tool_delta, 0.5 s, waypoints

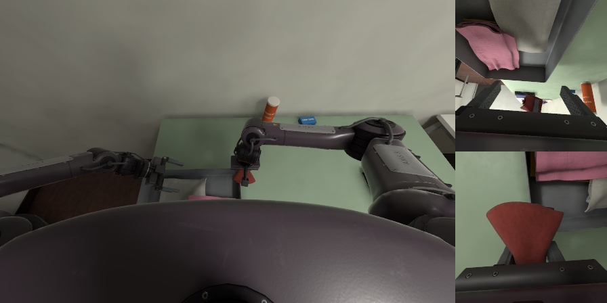R 69 650 250, 0 100 10, -100 0 1, 44. L -215 644 212, 74 67 -1, 1 0 100, 110. Base. Head 0 62. Camera 842, 0 88 47, 100 0 0

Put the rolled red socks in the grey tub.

R500499500500500500499 L499501500 B499509499
